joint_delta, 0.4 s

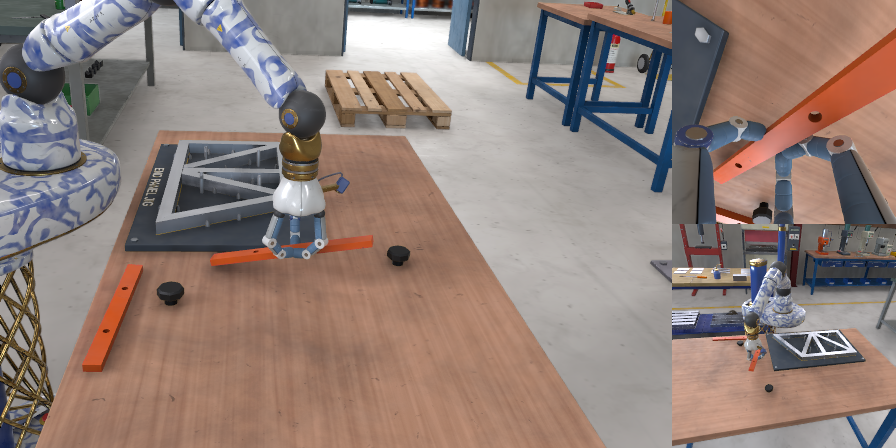R joints 68 49 -15 83 14 50 51, 173 -533 47, -1 -1 -100, -75 -66 1, 18, tips 0 -30 134, -1 7 130, -12 6 129. Torso joints 576. Base. Camera -686 -1162 604, 76 49 -42, 56 -82 6

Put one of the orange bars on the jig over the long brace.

R434406484593489504544485t500521485i483482476m519490483 B500500500
